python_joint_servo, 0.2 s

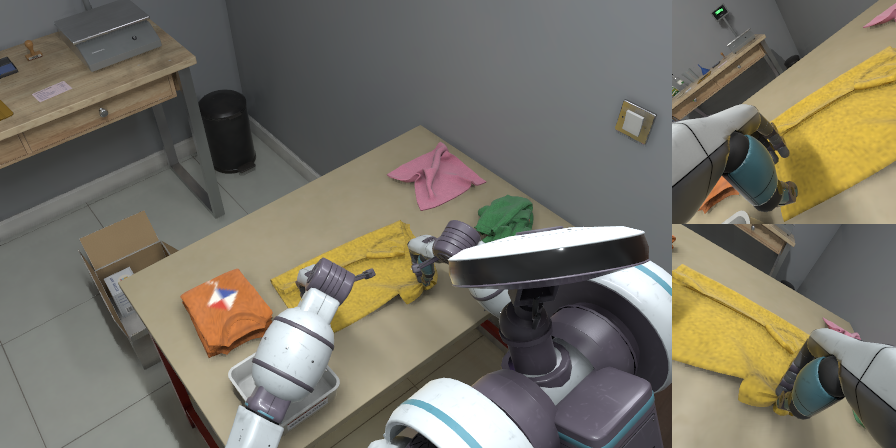R joints 35 26 -10 136 7 -108 38, 568 -254 65, -3 -1 -100, 94 -33 -2, 0, tips 17 48 153, 26 61 154, 6 61 155. L joints 71 30 -55 119 26 -92 54, 668 6 75, 0 -1 -100, -99 15 0, 39, tips 21 -28 153, 30 -88 154, 6 -88 154. Torso joints 438. Base. Camera -140 536 1307, 57 -42 -70, -63 -77 -5
right.servo_j([0.603, 0.455, -0.180, 2.369, 0.127, -1.878, 0.671])
right.gripper.move(0.000)
right.move_thumb(0.017, 0.048, 0.153)
right.move_index(0.026, 0.061, 0.154)
right.move_middle(0.006, 0.061, 0.155)
left.servo_j([1.241, 0.523, -0.966, 2.073, 0.447, -1.603, 0.943])
left.gripper.move(0.039)
left.move_thumb(0.021, -0.028, 0.153)
left.move_index(0.030, -0.088, 0.154)
left.move_middle(0.006, -0.088, 0.154)
torso.move(0.438)
base.move(0.000, 0.000, 0.000)

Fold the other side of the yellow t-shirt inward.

right.servo_j([0.676, 0.456, -0.167, 2.335, 0.202, -1.925, 0.623])
right.move_thumb(0.024, 0.076, 0.142)
right.move_index(0.029, 0.044, 0.146)
right.move_middle(0.007, 0.052, 0.150)
left.servo_j([1.241, 0.524, -0.966, 2.072, 0.448, -1.602, 0.943])
left.gripper.move(0.040)
